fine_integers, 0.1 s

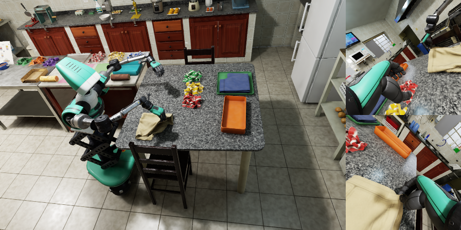R 648 -32 919, 7 0 -100, 100 -7 7, 0, tips 16 47 121, 24 56 125, 4 54 124, -13 51 121, -28 52 109. L 559 403 1028, 34 -38 -86, -56 66 -51, 49, tips 15 -15 124, 21 -79 125, 4 -79 125, -13 -80 122, -27 -82 109. Base. Camera 1069 -1245 2109, -19 71 -68, 98 14 -13
64804,-3218,91946,22595,21118,701,0,1597,4656,12113,2421,5620,12493,380,5433,12412,-1256,5054,12148,-2782,5245,10936,55897,40343,102785,-9892,26818,-7277,4915,1521,-1470,12447,2144,-7898,12509,366,-7872,12521,-1284,-7972,12157,-2729,-8191,10913,0,0,0

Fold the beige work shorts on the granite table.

64114,-2585,95507,22551,20885,1172,0,1976,7409,10495,1979,3766,11659,457,4550,11979,-1256,5043,12148,-2774,5240,10937,55899,40351,102742,-9895,26821,-7271,4947,1504,-1536,12447,2140,-7877,12511,369,-7881,12519,-1279,-7910,12162,-2735,-8206,10911,11,-11,-3
